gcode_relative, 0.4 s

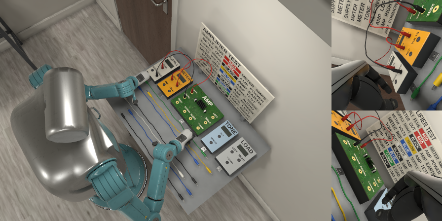R 446 -225 104, 36 -19 -91, 91 27 30, 6, tips 15 32 124, 15 61 125, 7 44 74. L 440 194 104, 12 46 -88, -99 -3 -16, 6, tips 15 -32 124, 16 -62 125, 6 -44 74. Base. Camera 156 -425 1348, 21 30 -93, 81 -58 0

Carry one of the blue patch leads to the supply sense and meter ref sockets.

T1 G91 G1 X-7.2 Y-24.6 Z-14.0 A-13.2 B2.4 C-9.6 S5.9
T2 G91 G1 X-6.3 Y-3.1 Z-13.3 A8.2 B2.5 C1.1 S6.4
